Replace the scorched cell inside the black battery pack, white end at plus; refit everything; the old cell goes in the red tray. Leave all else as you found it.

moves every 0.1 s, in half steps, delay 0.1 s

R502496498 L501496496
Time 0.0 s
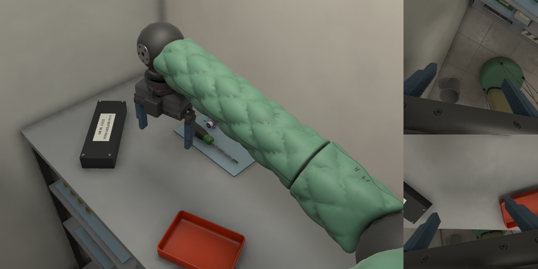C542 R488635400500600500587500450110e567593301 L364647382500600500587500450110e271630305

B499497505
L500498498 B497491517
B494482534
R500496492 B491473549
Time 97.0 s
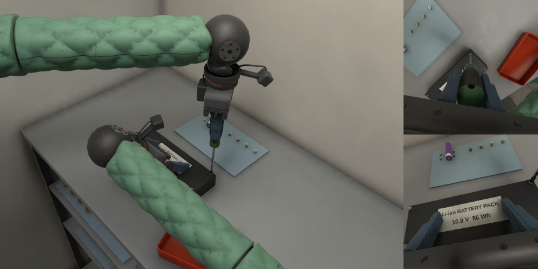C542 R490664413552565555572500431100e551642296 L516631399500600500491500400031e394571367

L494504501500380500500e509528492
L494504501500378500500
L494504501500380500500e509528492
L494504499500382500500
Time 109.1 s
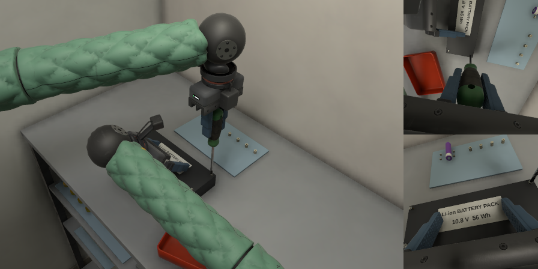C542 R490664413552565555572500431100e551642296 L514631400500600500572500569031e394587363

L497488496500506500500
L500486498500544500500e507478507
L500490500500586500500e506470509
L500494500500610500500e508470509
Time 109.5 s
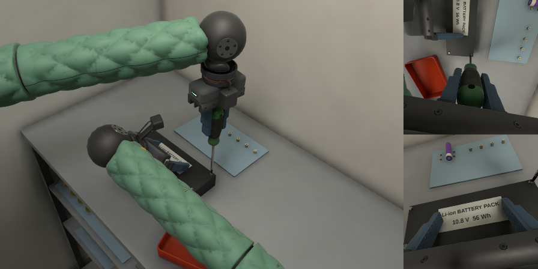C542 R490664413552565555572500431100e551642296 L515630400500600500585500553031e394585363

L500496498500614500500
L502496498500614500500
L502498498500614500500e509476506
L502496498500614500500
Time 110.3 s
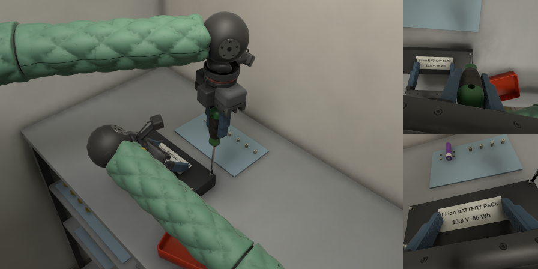C542 R490664413552565555572500431100e551642296 L516630399500600500549500413031e394574366

L497498494500614500500e509484502
L497498494500614500500
L497496494500614500500
L497498493500614500500e509488502
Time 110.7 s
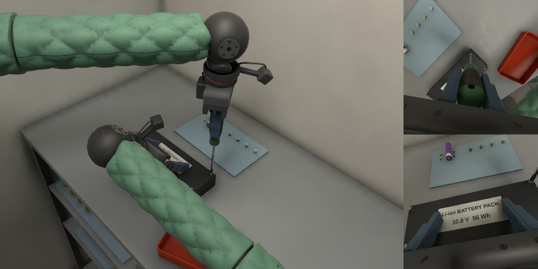C542 R490664413552565555572500431100e551642296 L516630399500600500469500405031e393570367

L495496495500614500500e507484503
L495496497500614500500
L495498495500614500500
L493498497500614500500e506490501
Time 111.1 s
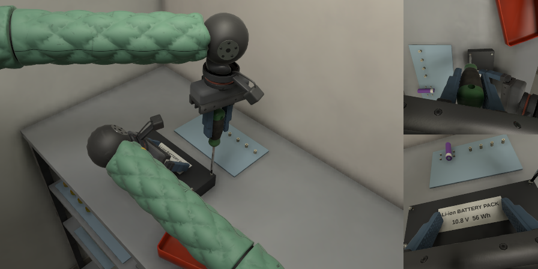C542 R490664413552565555572500431100e551642296 L516630398500600500409500458031e393566368

L493498497500612500500
L494496499500614500500
L494498499500612500500e508496500
L494502501500604500500
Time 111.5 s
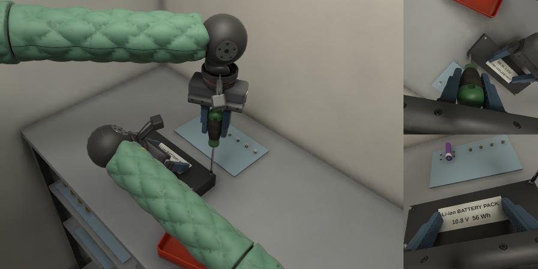C542 R490664413552565555572500431100e551642296 L515630398500600500407500537031e392564369

L496508499500582498500
L498506498500512498500e508506499
L499506496500436500500
L501506496500396500500
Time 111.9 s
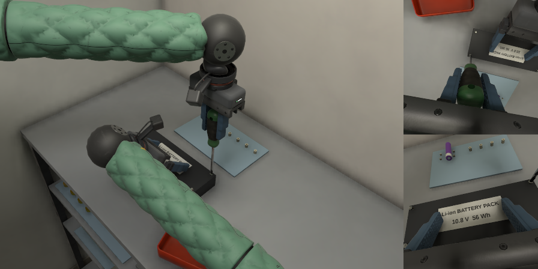C542 R490664413552565555572500431100e551642296 L514630398500600500424500564031e392562369

L501506496500386500500
L502506498500384500500e509524494
L502506500500382500500
L500506500500382498500
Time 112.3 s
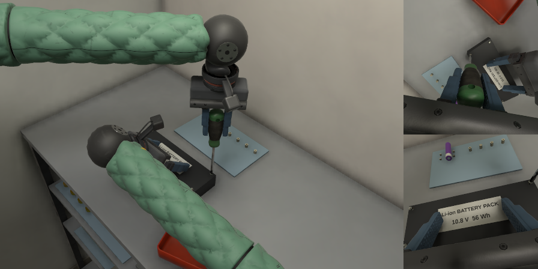C542 R490664413552565555572500431100e551642296 L515630398500600500400500491031e393565368

L500506500500382498500e509526494
L500504500500380500500
L500504502500378500500
L500504500500374500500e513528493
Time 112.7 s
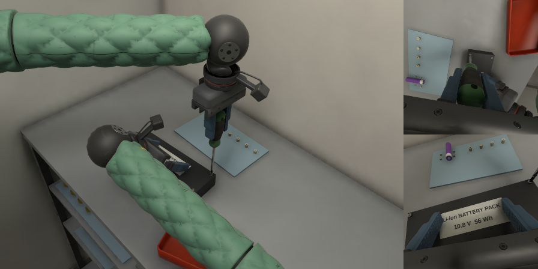C542 R490664413552565555572500431100e551642296 L516631398500600501436500423031e393568368

L498504500498372498500
L498504498497370496500
L498504498497372496500e504532491
L495504497495372497500
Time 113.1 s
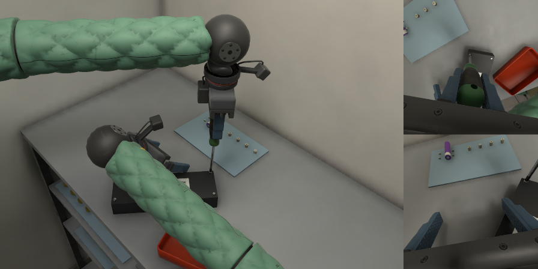C542 R490664413553566554572499431100e551642296 L516631400500600502516502401031e394572367

L496504499495374497500
L495504497498374498500e510534490
L495504495498378500500
L493504495498376498500
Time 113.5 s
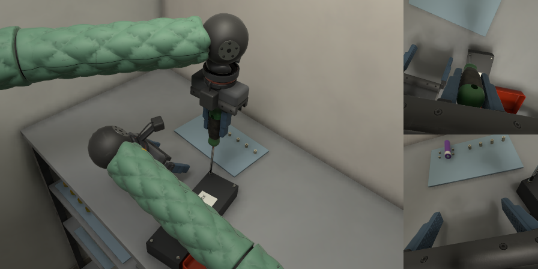C542 R490665413552566554572500431100e551642295 L516631400499600501586501448031e394576366

L493504495498378498500e508538488
L495504497500404498500
L497504496500450498500
hold
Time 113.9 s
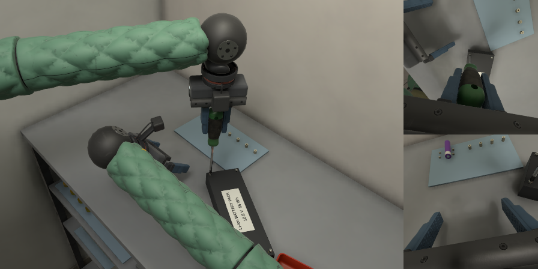C542 R490665413552566554572500431100e551642295 L515631400499600501598501517031e394581364

hold
L499504496498504498500
L501504496498542500500
L503504495498588500500
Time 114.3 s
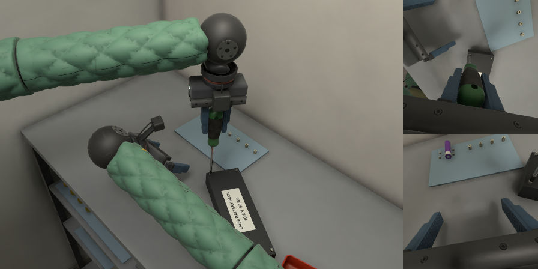C542 R490665413552566554572500431100e551642295 L515631400499600500599500515031e394582364

L503504493498614500500e511476506
L503504493498622498500
L501504494498620498500
L500502492498622500500e509484502
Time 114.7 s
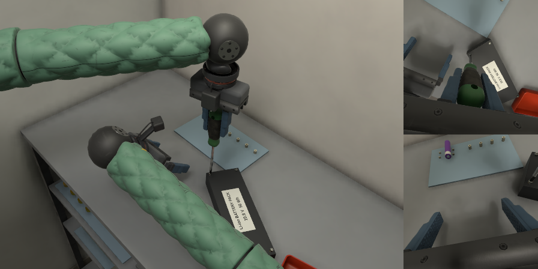C542 R490665413552566554572500431100e551642295 L516631400499600500580501441031e394577366

L500502492500622500500e509480504
L500502492500622500500e507482503
L499502492500620500500e509488502
L499502492498622498500e504488501
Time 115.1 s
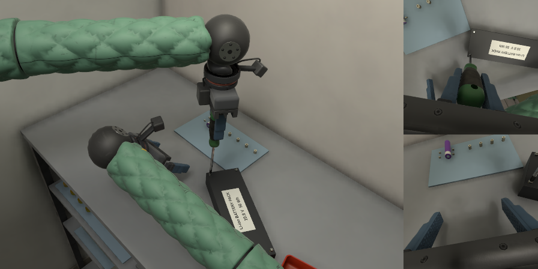C542 R490665413552566554572500431100e551642295 L516631399499600500509501400031e394572367

L497502493500620498500e507490503
L497502493500618498500e504494501
L497502493500600498500e504496501
L497502494500556498500
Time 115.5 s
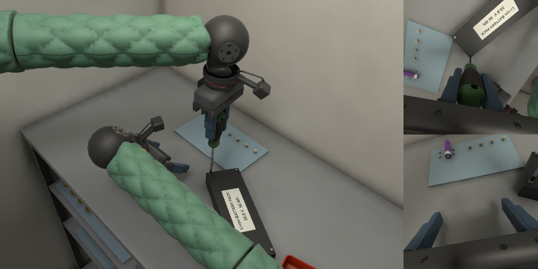C542 R490665413552566554572500431100e551642295 L516631398499600500432500427031e393568368

hold
hold
L497502496498544498500
L495502497498590498500
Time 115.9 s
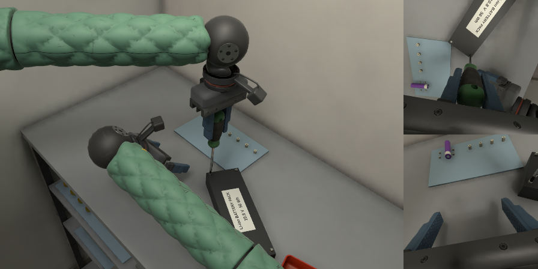C542 R490665413552566554572500431100e551643295 L515631398499600500420500440031e393567368

L495502497500612498500e500494500
L493502497500614498500
L493502497500616498500
L496502499500616498500e506494501
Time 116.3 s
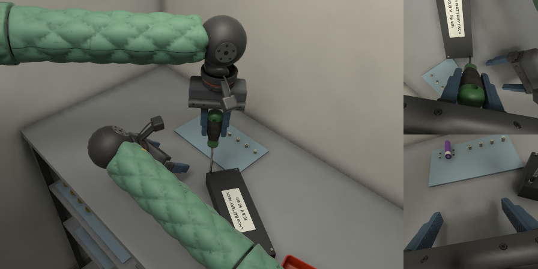C542 R490665413552566554572500431100e551642295 L514631398499600500401499514031e392564369

L498502498500596498500
L497502496500552498500
L499502496500518498500
hold
